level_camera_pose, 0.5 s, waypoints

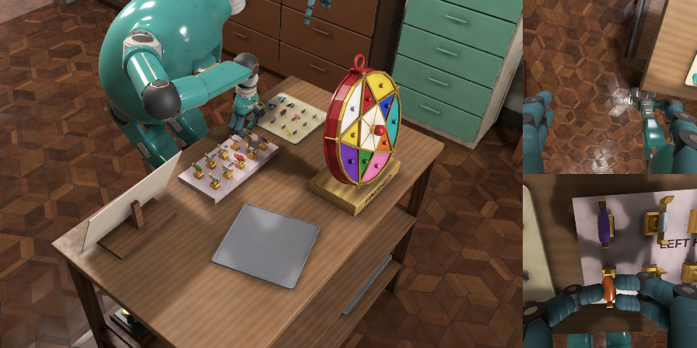R -26 1037 1293, 1 100 1, -63 1 -77, 9, tips 0 -15 130, 12 12 129, -12 12 129. L 209 879 1766, 1 100 -1, -50 0 -87, 126, tips 0 75 145, 12 -74 147, -12 -74 147. Base. Camera 1090, 1 68 73, 100 -2 0
R493759573501600501437501423009t500500500i500500500m500500500 L552720692501600499450500413126t500500500i500500500m500500500 B500500500

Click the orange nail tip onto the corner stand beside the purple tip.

R493760573500600501437501423013t500497500i500502500m500502500 L553720691501600499450500413126
